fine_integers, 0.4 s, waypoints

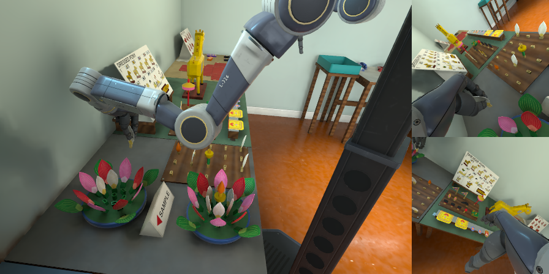R 362 -400 401, 0 0 -100, 91 42 0, 96, tips 15 -12 123, 21 106 124, 4 106 125, -13 107 122, -28 104 102. L 493 349 185, 1 0 -100, -40 91 -1, 0, tips 15 -39 125, 24 -52 126, 6 -55 125, -10 -41 62, -22 -39 57. Base. Camera -132 666 604, 57 -63 -53, -72 -69 5
36165,-39987,40077,16874,26472,-10,9600,1497,-1205,12306,2111,10565,12424,396,10633,12532,-1254,10668,12163,-2814,10436,10223,49318,34916,18537,-6459,30599,-83,0,1519,-3904,12482,2387,-5174,12611,625,-5496,12499,-960,-4087,6228,-2153,-3933,5657,0,0,0

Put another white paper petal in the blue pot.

36173,-39961,40089,16875,26476,-4,9600,1492,-1200,12307,2112,10562,12425,393,10631,12533,-1256,10666,12164,-2815,10434,10224,43579,41480,13980,-1432,31337,392,0,1661,-4383,12357,2310,-4892,12519,599,-5350,12458,-965,-4099,6251,-2131,-3934,5715,-3,-6,-3
